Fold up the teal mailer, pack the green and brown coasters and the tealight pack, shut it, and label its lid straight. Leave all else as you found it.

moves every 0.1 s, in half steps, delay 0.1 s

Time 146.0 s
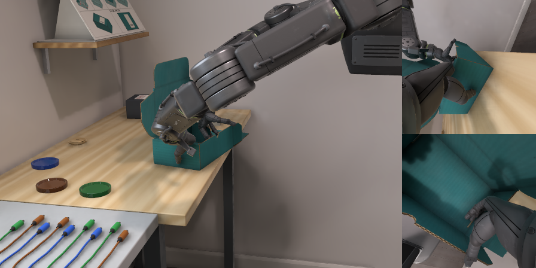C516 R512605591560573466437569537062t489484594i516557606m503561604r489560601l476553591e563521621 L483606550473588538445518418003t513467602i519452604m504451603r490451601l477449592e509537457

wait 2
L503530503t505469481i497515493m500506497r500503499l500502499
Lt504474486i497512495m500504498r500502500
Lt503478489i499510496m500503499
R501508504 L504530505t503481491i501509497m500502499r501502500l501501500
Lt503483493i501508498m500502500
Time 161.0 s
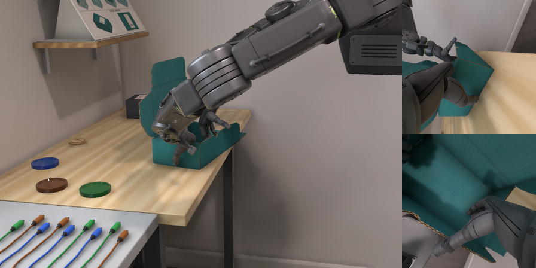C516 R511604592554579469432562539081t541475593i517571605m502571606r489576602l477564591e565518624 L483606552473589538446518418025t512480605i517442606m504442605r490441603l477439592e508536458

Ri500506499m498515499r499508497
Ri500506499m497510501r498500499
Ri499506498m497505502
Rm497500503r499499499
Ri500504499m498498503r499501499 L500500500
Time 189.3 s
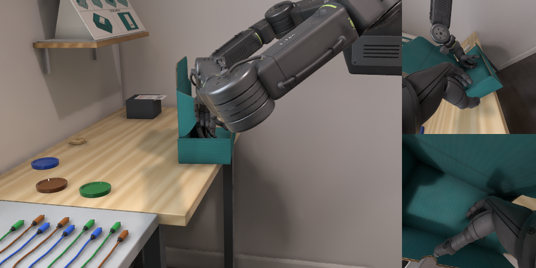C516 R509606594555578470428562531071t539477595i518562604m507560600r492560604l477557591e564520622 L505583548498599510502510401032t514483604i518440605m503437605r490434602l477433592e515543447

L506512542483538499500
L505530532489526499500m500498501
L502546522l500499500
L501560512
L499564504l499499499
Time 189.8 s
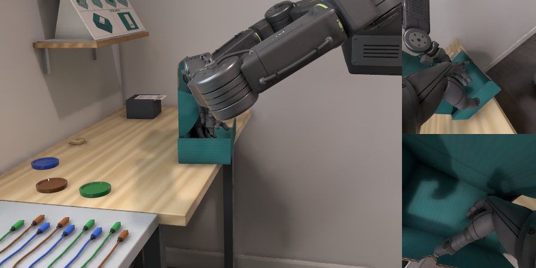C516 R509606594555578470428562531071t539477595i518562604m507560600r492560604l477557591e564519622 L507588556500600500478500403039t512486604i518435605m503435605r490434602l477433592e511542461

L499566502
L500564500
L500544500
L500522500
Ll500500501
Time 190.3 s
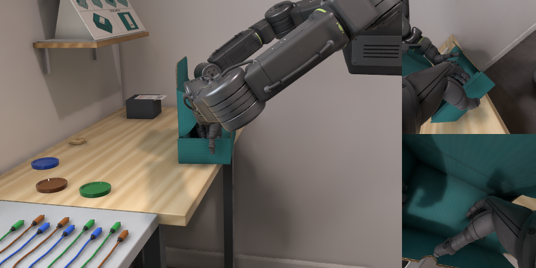C516 R509606594555578470428562531071t539477595i518562604m507560600r492560604l477557591e564520622 L507601556500600500478500403039t512487604i518435605m503435605r490434602l476432591e514548463

hold
hold
hold
Lt500495500i500505500m500506500r500505500l500506500
Lt500489500i500511500m500511500r500511500l500511500
Lt500489500i500511500m500512500r500512500l500511500
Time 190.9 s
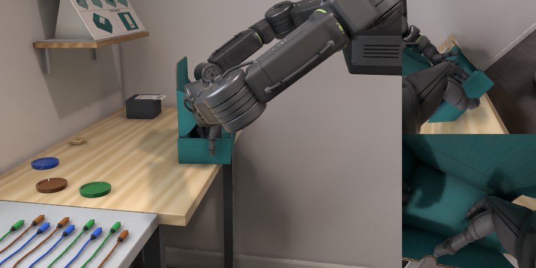C516 R509606594555578470428562531071t539477595i518562604m507560600r492560604l477557591e564520622 L507602556500600500478500402039t512487604i518435605m503435605r490434602l476432592e514548463

Lt500490500i500511500m500512500r500512500l500511500
Lt500491500i500504500m500506500r500505500l500506500
Lt500498500i500505500m500505499r500505500l500506500
Li500501500m500501500r500506500l500506500
Lt501491496i500505498m500503498r500506500
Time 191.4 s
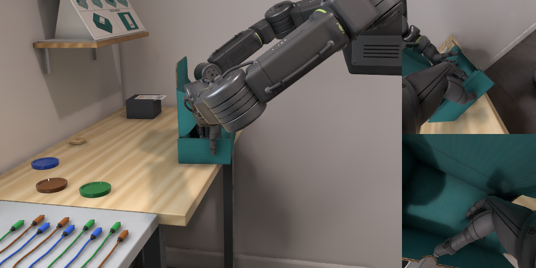C516 R509606594555578470428562531071t539477595i518562604m507560600r492560604l477557591e564520622 L507602556500600500478500402011t513473605i518449605m503450605r490449602l477448592e514548463

Lt502481492i499509496m500505497
Lt503474488i499513495m501507497
Ll500501500
Lt503476489r500502500l500502500
Li499512495m500506498
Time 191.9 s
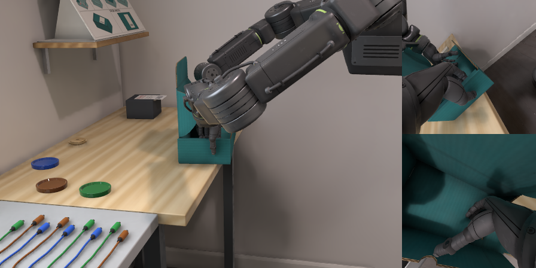C516 R509606594555578470428563531071t539477595i518562604m507560600r492560604l477557591e564520622 L507602556500600500478500402004t513470603i517453604m504454604r490454602l477453592e514548463

hold
Li500512495m500506497r501505498
Lt503475489
hold
hold
R508502498
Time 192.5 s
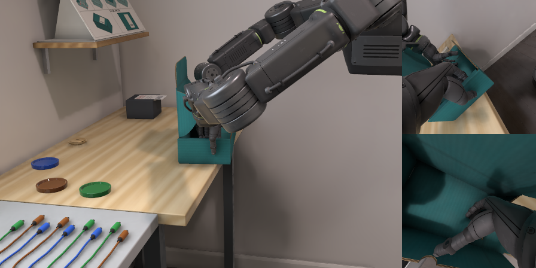C516 R509606594555578470428562531071t539477595i518562604m507560600r492560604l477557591e564520622 L507602556500600500478500402004t513471603i518454604m504455604r490456602l477454592e514548463

R508486498
R508470498
R508454498i500499501
R515436496i499489501
R522420496i499489501 Lt502476489r500503498
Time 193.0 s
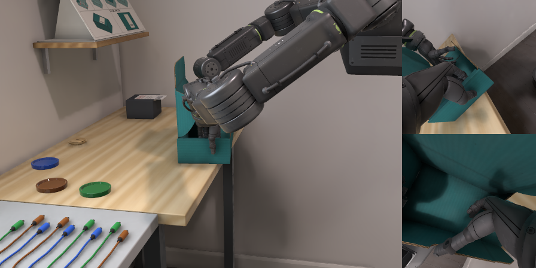C516 R510601594557576469430564530079t539477595i519571605m508565601r492562605l477557591e565517624 L506602557500600500478500402004t514470603i518453604m504454604r490456602l477454592e514548463

R526406495i499496500 Lt501480491i499510496m500504498r500503499
R526402497e529444527 L501500498t500485494i499507497m500503499r500502499
R520430498i500501499e520458517 L499496490500502500500
R512464499 L499494482500506500500
L496496472500508500500i499509496m500504498
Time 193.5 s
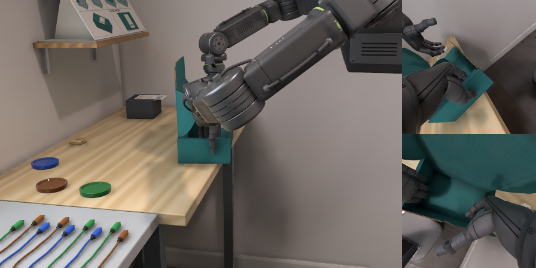C516 R515583594556577469429564530075t539477595i518563606m508565601r492562605l477557591e571506630 L506602556500600500477500403005t514470603i518452605m504454605r490455602l477454592e514547462

L494498466500508500500
L493498462500508500500
L495498460498508501500
L495498462498510501500
L495500462500510500500
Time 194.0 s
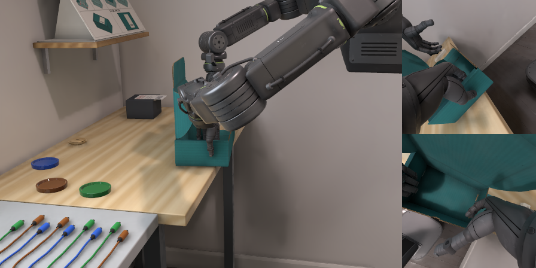C516 R515582593557576469430565530075t539477595i518564605m508565601r492562605l477557591e571505630 L505601548500600500471500404004t514470603i517452604m504454604r490456602l477454592e514546457

L494504466500508500500
L496506472500506500500
L497504482
hold
hold
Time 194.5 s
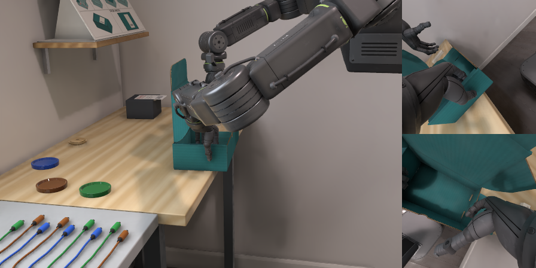C516 R515582593557576469430565530075t539477595i518564605m508565601r492562605l477557591e571505630 L504602542500600500466500406004t514470603i517452604m504454604r490456602l477454592e515545452

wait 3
L504498499
L503498497t499485494m500505498
L503498497
hold
hold
L500498492500504500500
L499498484500506500500
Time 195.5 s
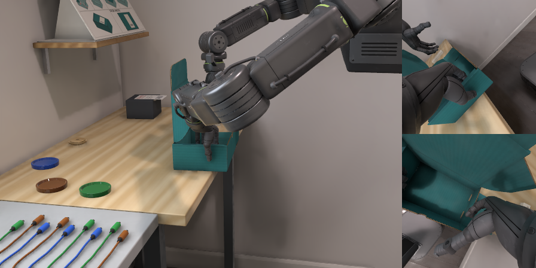C516 R515582593557576469430565530075t539477595i518564605m508565601r492562605l477557591e571505630 L504602542500600500466500406004t513470603i517452604m503454604r490456602l477454592e515544451

L497498476500506500500
L497498476500506500500
L497498474500506500500
L497498476500506500500
L497498476500506500500
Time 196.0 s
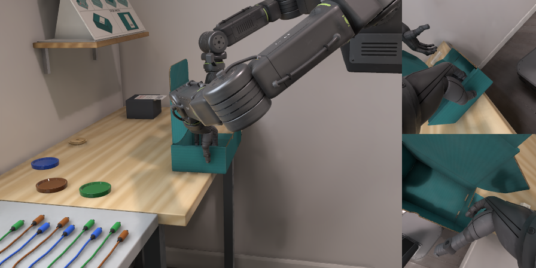C516 R515582593557576469430565530075t539477595i518564605m508565601r492562605l477557591e571505630 L503602538500600500462500407004t513470603i517452604m503454604r490456602l477454592e515543448

L495498476500506500500
L495500476498506501500
L498502480498506501500
L500500485
L500500494500502500500
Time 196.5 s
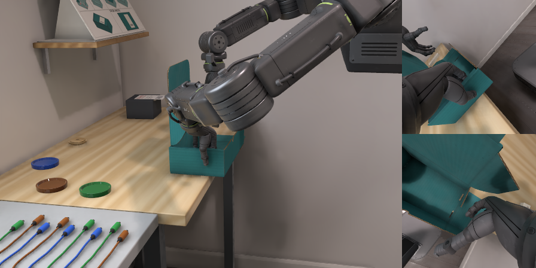C516 R515582593557576469430565530075t539477595i518564605m508565601r492562605l477557591e571505630 L502602532500600500457500410004t513470603i517452604m503454604r490456602l477454592e516542445

hold
Lt498485494
hold
R504498499501498502500t484511508i499519501m496514504r498516499l499514501 L502494499t498489496i500507497m500503498r500501499
R516498498500492506500t477513509i499525499m496522504r497527498l498525498 L502470499t500496499i500502499m500501499r500501500
R528498496499482513500t479510507m497518502l499524496 L502444499t501500500i500499500m500499500r500499500l500499500
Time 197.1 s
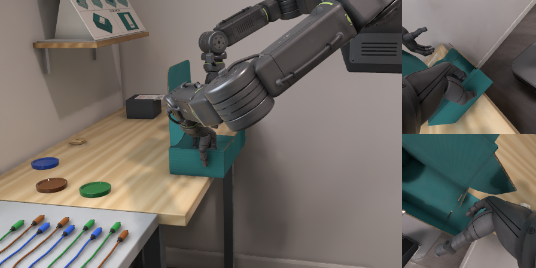C516 R515582593557576469430565530077t535479596i518568606m508568603r492566605l477560592e571505630 L501602532500600500457500410005t513471603i517452604m503454604r490456602l477454592e516542445

R538498493499476519500t488505502i500510498m498512500r499514498l501515494 L505426503t500501500i500499500m500499500r500499500l500498500
R540496495500474521500t494502500l501509495 L507426509500498500500t500502500i500498500m500498500r500498500l500497500
R540496495499474519500 L512446519500484500500t500502500i500498500m500498500r500497500l500497500
R540498495499474519500t499500500m499501500 L515470531501470502500t500505500i500494500m500493500r500492500l500494500
R540498495499474519500 L520490540501460504500t499511500i500488500m500487500r500487500l501488500
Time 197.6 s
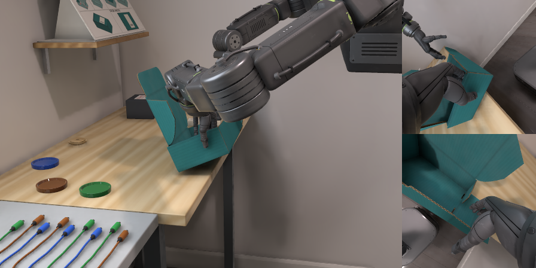C516 R521582593552583477419556518081t513490603i518590604m504589605r489590603l477584588e579505636 L502589533500600500458499409010t513473604i517450605m503452604r490454602l477452592e514538443

R540498495499474519500 L523498545502458506500t499515501i500483501m500484501r500483500l500480500
R540498495499474519500 L524500547504456505500t499518500i500481501m500482501r500482500l499479500e500514521
R542498494499474519500 L524502547504456505500t500519500i500481500m500481500r500480500l499483498
R542498494499474519500 L520512546503458503500t500519500i500482500m500480500r500483500l501487496
R541498497499474519500 L515526544503464503500t500517498i500484498m500482500r500480500l501490496
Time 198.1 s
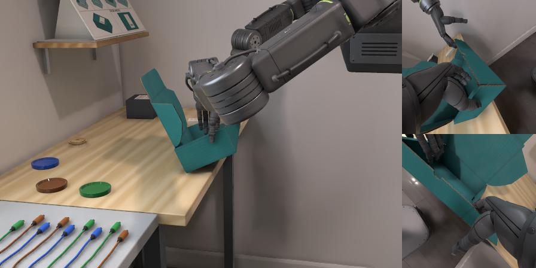C516 R530582592541590488409541499081t513489603i518590604m503590605r490590603l477586587e590505641 L506588543496600500491499400054t512494604i517426606m503429605r490430602l476426592e514540447

R540498495499474519500 L503554539503476503500i500491499
R540498495499474519500e547498511 L490578532t500504499l499494497
R540498495499474519500 L487578520t500501500l499494497
R538500495499474519500 L485576513t499491504
R539500497499474519500 L486550508
